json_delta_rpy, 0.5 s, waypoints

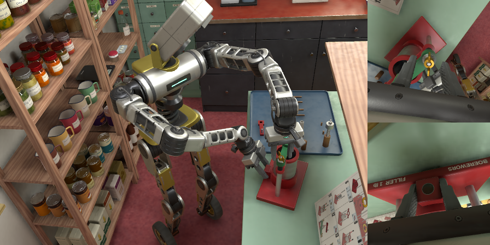R 484 120 919, 51 26 -82, -45 89 0, 39. L 583 74 1124, 0 0 -100, -50 -87 0, 44. Base. Camera 1108 -613 2031, -65 39 -65, 60 79 -11

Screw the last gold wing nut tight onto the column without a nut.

{"right": {"position": {"x": -0.6, "y": 0.2, "z": 0.4}, "rotation": {"roll": -0.2, "pitch": 0.5, "yaw": -0.2}, "grip": 0.25}, "left": {"position": {"x": -14.3, "y": 23.9, "z": 6.1}, "rotation": {"roll": 4.9, "pitch": -7.0, "yaw": 15.9}}}
